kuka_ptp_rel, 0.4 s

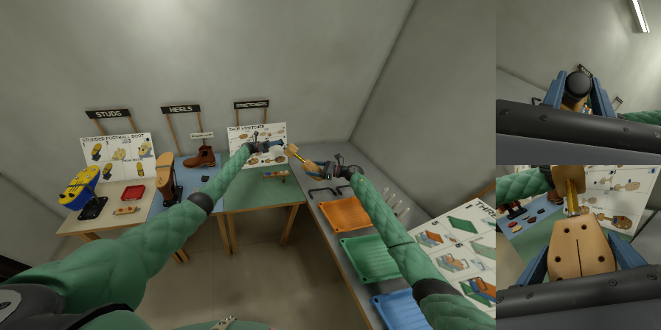R joints 26 33 -22 83 -76 56 -70, 886 -247 183, 39 88 -27, 91 -40 0, 87. L joints 47 4 -27 45 -45 78 -71, 975 -62 283, -3 -93 37, -88 20 42, 36. Torso joints 817. Base. Camera 151 7 823, 74 11 -67, 14 -99 0

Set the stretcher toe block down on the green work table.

R: PTP_REL {A1 -0.01, A2 0.03, A3 0.00, A4 0.00, A5 0.05, A6 0.00, A7 -0.02}
R: GRIP(77.7)
L: PTP_REL {A1 0.68, A2 0.50, A3 0.21, A4 -0.56, A5 0.26, A6 0.64, A7 0.39}
L: GRIP(26.5)
